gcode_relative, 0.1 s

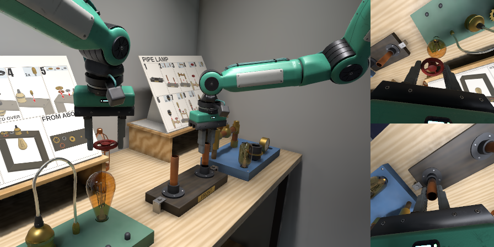R 493 -32 114, 1 0 -100, 0 100 0, 21. L 391 314 216, 20 -5 -98, 27 96 0, 50. Base. Camera -176 481 427, 81 -52 -27, -53 -85 5

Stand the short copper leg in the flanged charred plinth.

T1 G91 G1 X1.0 Y1.0 Z-1.0 A0.0 B0.0 C0.0 S0.0
T2 G91 G1 X0.0 Y0.0 Z0.0 A0.0 B0.0 C0.0 S40.4
